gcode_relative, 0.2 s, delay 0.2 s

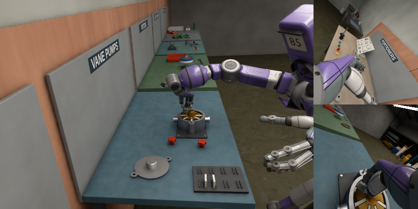R 589 -360 104, 0 -5 -100, -67 -74 4, 4, tips 15 37 124, 23 56 125, 7 55 126, -10 42 58. L 400 406 397, 95 -20 -22, -14 -95 29, 96, tips 15 12 123, 21 -106 124, 4 -106 125, -13 -107 122. Base. Camera 572 873 698, 13 -90 -42, -99 -12 -6

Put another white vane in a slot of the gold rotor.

T1 G91 G1 X0.8 Y-0.3 Z-4.0 A0.7 B0.9 C0.0 S0.4
T1 M100 (thumb) 1.2 0.3 0.0
